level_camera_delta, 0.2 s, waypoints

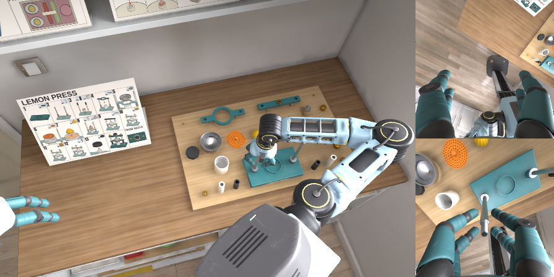R 180 1001 437, 0 100 0, 98 0 -22, 20, tips 19 -18 131, 19 19 131, -19 18 131, -19 -18 131. L -347 579 104, 0 100 0, 72 0 69, 112, tips 19 66 131, 19 -66 131, -19 -66 131, -19 66 131. Base. Camera 2047, 0 89 46, 100 0 0

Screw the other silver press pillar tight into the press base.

R513500502500416499501i500500500m500500500r500500500 L500500500 B500500500
